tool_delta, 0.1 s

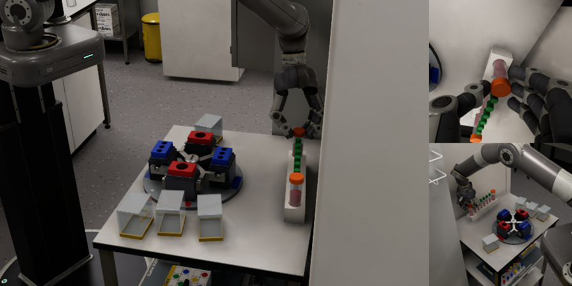R 208 676 1246, 8 96 -26, 99 -5 12, 30, tips 0 -27 176, 30 23 177, 0 26 178, -30 24 178. Base. Camera 1637, -1 50 87, 100 2 0

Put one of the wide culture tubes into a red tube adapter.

R499500496500500500484t500509497i500497500m500494498r500496499 B500500500
